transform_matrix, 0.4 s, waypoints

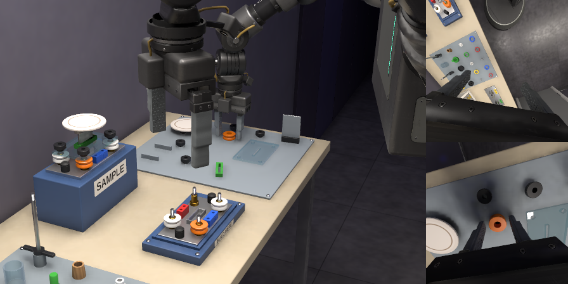R 465 -562 16, 0 0 -100, -96 27 0, 51. L 420 360 400, 0 0 -100, -61 79 0, 110. Camera 267 1093 728, 13 -90 -41, -99 -15 1
right matrix: -0.271 -0.963 0.001 0.465 -0.963 0.271 0.001 -0.562 -0.001 -0.001 -1.000 0.016; gripper: 0.051
left matrix: -0.791 -0.612 0.000 0.420 -0.612 0.791 -0.004 0.360 0.003 -0.003 -1.000 0.400; gripper: 0.110

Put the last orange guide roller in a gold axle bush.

right matrix: -0.271 -0.963 0.001 0.464 -0.963 0.271 0.001 -0.562 -0.001 -0.001 -1.000 0.014; gripper: 0.025
left matrix: -0.791 -0.612 0.000 0.420 -0.612 0.791 -0.004 0.359 0.002 -0.003 -1.000 0.400
